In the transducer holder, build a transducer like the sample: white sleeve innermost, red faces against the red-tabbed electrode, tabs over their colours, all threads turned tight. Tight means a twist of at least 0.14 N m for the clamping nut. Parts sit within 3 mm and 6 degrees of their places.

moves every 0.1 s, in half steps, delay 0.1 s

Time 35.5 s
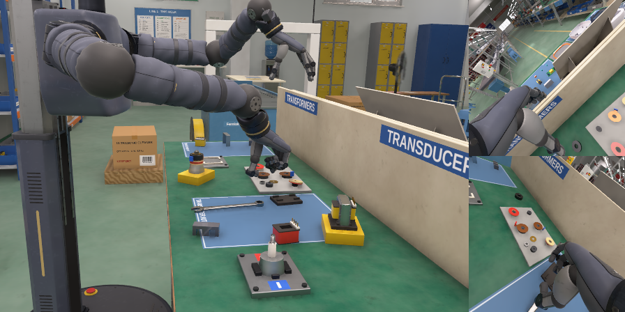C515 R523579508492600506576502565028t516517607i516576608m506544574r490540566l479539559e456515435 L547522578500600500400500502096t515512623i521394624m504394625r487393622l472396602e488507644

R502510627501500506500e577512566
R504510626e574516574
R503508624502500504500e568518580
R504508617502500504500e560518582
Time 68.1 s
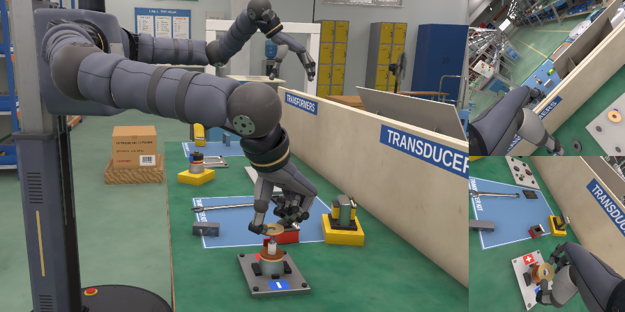C515 R520575408486599491568516572019t517522607i517569608m506545563r490543555l478542550e444514427 L547522578500600500400500502096t515512623i521394624m504394625r487393622l472396602e488507644

R503508501496500509500
R500510500e508498503
R497510499e504496500
R497510499
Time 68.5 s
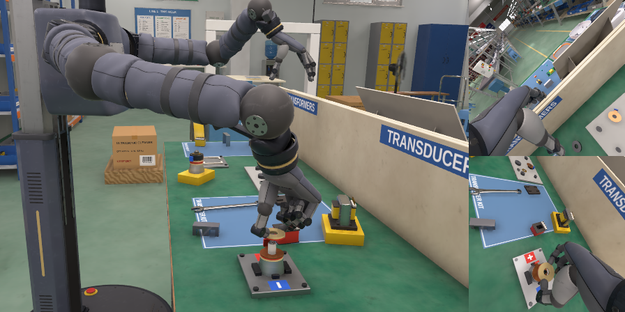C515 R520577407482598489567520571019t517522607i517569608m506545563r490543555l478542550e446513428 L547522578500600500400500502096t515512623i521394624m504394625r487393622l472396602e488507644

R500510500
R501510502
R501510502
R498510501
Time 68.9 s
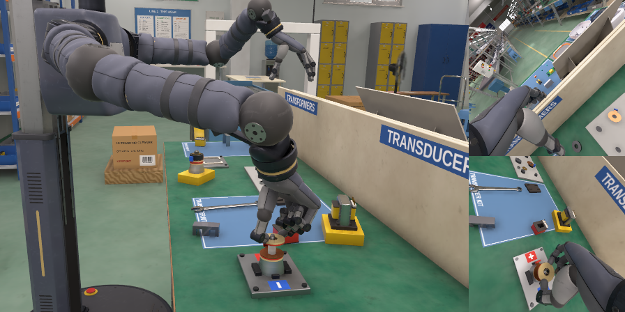C515 R520579408482598489567520571019t517522607i517569608m506545563r490543555l478542550e447514429 L547522578500600500400500502096t515512623i521394624m504394625r487393622l472396602e488507644

R500510500
R500508500
R500508500
R500510500
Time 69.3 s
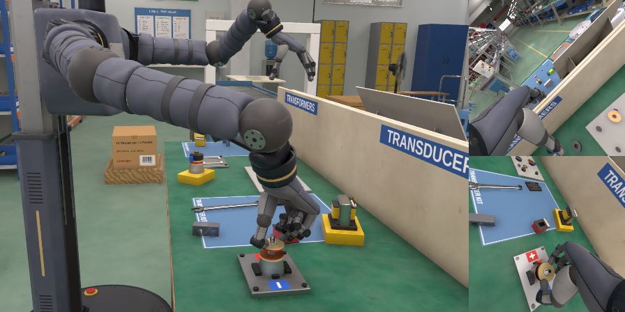C515 R520581408483598489567520571019t517522607i517569608m506545563r490543555l478542550e447515429 L547522578500600500400500502096t515512623i521394624m504394625r487393622l472396602e488507644

R500510500
R498510501
R498510501
R500508500
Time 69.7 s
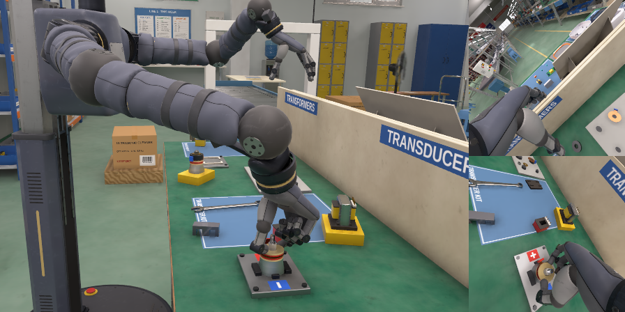C515 R520583408483598489567520571019t517522607i517568607m506545563r490543555l478542550e447516429 L547522578500600500400500502096t515512623i521394624m504394625r487393622l472396602e488507644

hold
hold
Ri501494500
R500500500500500500500
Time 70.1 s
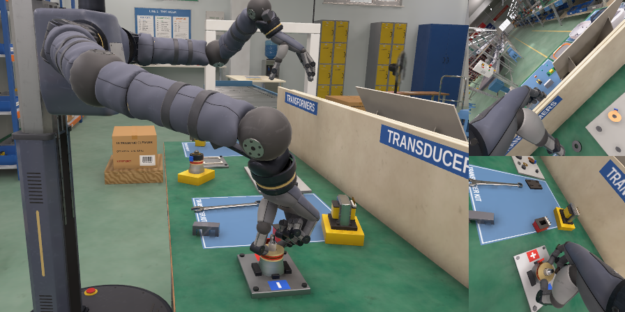C515 R520584408483598489567520571019t517522608i518568606m506545563r490543555l478542550e448516430 L547522578500600500400500502096t515512623i521394624m504394625r487393622l472396602e488507644

hold
hold
hold
R500500500500500500500
